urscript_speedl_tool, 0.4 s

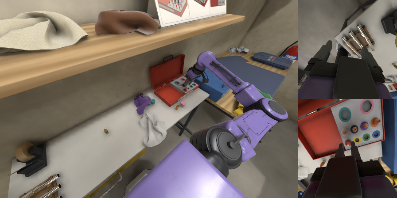R 277 455 562, -13 97 21, 87 1 50, 24. L -465 432 -101, 1 100 0, 21 0 98, 94. Base. Head -38 48. Camera 553, 0 74 67, 100 0 0

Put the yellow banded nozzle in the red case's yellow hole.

speedl(in_tool([0.002, -0.002, -0.004, 0.00, 0.00, 0.00]), a=5) # right
rq_move(189) # right
speedl(in_tool([0.000, 0.000, 0.000, 0.00, 0.00, 0.00]), a=5) # left
rq_move(0) # left
set_base([0.000, 0.000, 0.000])
set_head([0.00, 0.00])
